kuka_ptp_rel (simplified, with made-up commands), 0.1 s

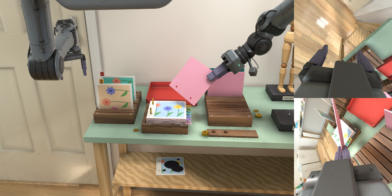R joints 35 76 -79 104 -37 29 66, 293 -268 183, -7 78 -62, 68 -42 -61, 5. L joints -2 3 8 103 16 -102 7, 410 333 147, 0 0 -100, 50 -87 0, 94. Torso joints 530. Base. Camera -773 -166 599, 90 13 -43, 12 -99 -4

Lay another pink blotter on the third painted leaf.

R: PTP_REL {A1 -4.21, A2 -0.59, A3 0.01, A4 0.36, A5 6.20, A6 1.22, A7 5.53}
R: GRIP(0.0)
